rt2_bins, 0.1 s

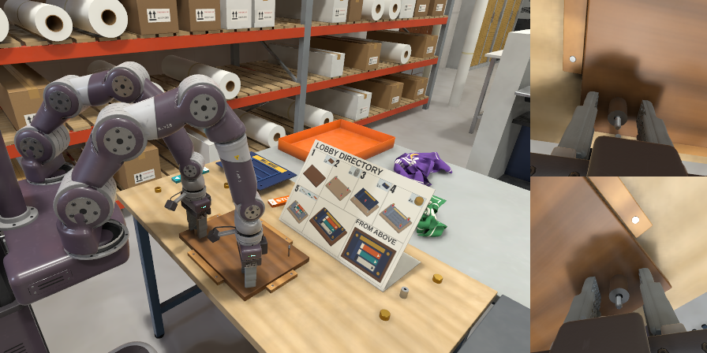R 369 -327 33, 0 0 -100, -48 -88 0, 44. L 369 -70 36, 0 0 -100, 0 -100 0, 44. Base. Camera -73 -894 714, 58 67 -47, 76 -65 2

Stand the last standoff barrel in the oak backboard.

0 128 128 131 128 128 128 136 128 128 134 128 128 128 136 128 128 128
